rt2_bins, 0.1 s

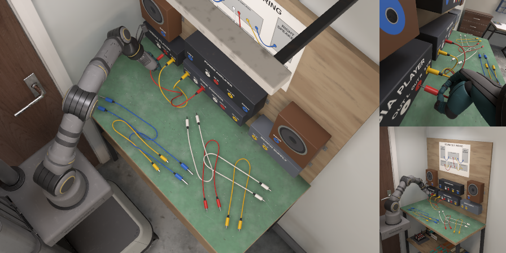R 596 144 107, 50 20 -84, -12 -95 -29, 0, tips 13 29 91, 16 41 92, 6 38 52. Base. Camera 93 -588 1593, 26 28 -92, 74 -68 0

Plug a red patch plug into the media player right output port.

0 128 128 129 128 133 128 255 128 128 128 128 128 128 128 128 128 128 128 128
